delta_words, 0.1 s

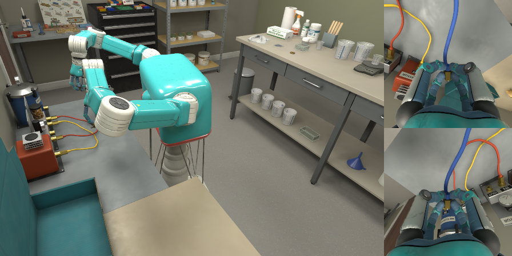R -508 581 1117, -15 99 0, -74 -11 -66, 13, tips 0 -12 121, 11 0 121, 0 15 121, -17 0 121. L -348 587 846, -5 99 -13, 94 9 34, 13, tips 0 11 122, 12 0 122, 0 -16 122, -16 0 122. Base. Camera 768, 3 58 82, 100 -5 0

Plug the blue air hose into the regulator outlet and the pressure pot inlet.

R left 25 down 4 away 31 ccw 9 close 13t500530475i462500461m500462465r539500465 L left 34 down 5 away 47 cw 9 close 13t500475481i466500471m500535472r535500472 B500500500
